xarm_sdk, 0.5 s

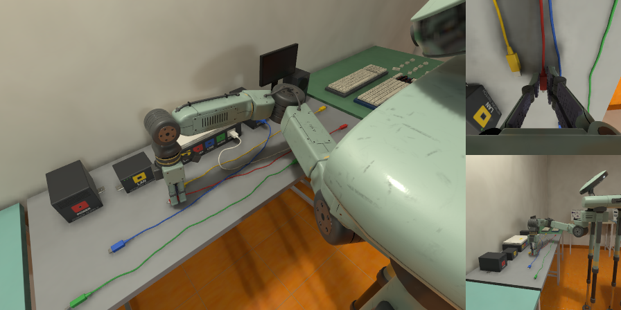R 611 224 33, 1 8 -100, -99 14 0, 12. Base. Camera 136 326 591, 62 -41 -67, -60 -80 -6
arm.set_servo_cartesian([611.5, 223.8, 33.2, 179.7, 4.7, -98.3])
arm.set_gripper_position(85)
base.move(0.0, 0.0, 0.0)

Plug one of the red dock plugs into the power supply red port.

arm.set_servo_cartesian([623.7, 259.4, 86.5, 179.7, 3.9, -117.3])
arm.set_gripper_position(1)
